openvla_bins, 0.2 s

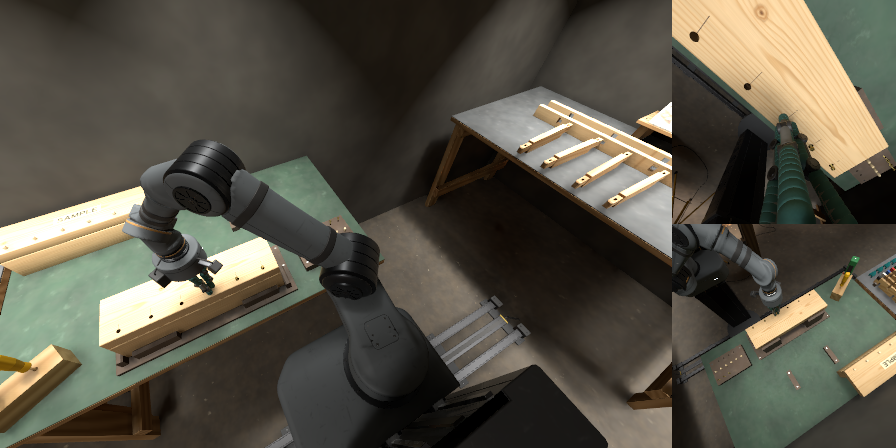R -369 184 758, 0 62 78, -48 -68 55, 8. Base. Camera 866, 0 -62 -78

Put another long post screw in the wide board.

128 129 130 128 128 128 0 128 128 128
